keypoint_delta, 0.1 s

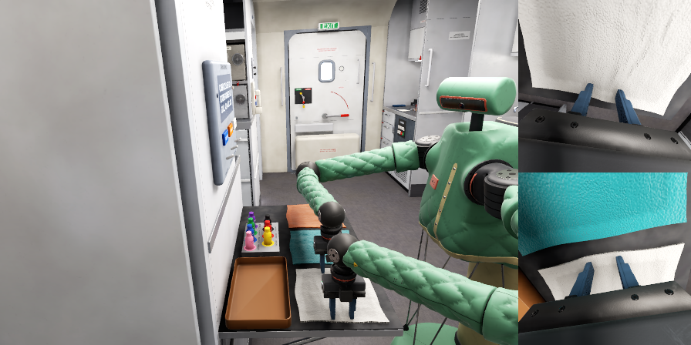R 214 678 963, 0 100 0, 100 0 -4, 41. L 203 678 748, 0 100 0, 100 0 -3, 41. Base. Camera 694, -2 31 95, 100 5 0

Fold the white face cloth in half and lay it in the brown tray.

R501502500508501500491501501 L500503500492499500509499500 B500500500
